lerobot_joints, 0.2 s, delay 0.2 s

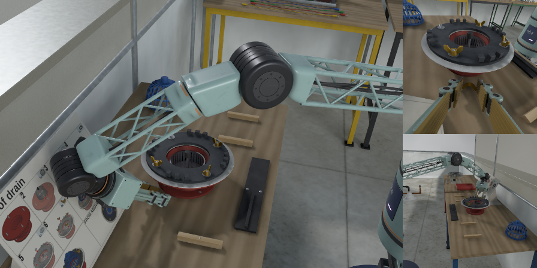R joints -29 73 48 -24 102 -28, 831 287 36, -38 -66 -65, -87 49 1, 38. Torso joints 146. Base. Camera 517 1266 931, 16 -82 -55, -97 -23 5
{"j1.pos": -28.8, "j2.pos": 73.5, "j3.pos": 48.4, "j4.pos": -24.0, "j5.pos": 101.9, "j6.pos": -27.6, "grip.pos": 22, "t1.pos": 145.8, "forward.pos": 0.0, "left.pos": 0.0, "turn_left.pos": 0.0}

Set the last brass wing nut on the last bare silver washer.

{"j1.pos": -29.2, "j2.pos": 71.3, "j3.pos": 47.1, "j4.pos": -21.0, "j5.pos": 99.4, "j6.pos": -27.9, "grip.pos": 16, "t1.pos": 145.9, "forward.pos": 0.1, "left.pos": 0.0, "turn_left.pos": 0.0}
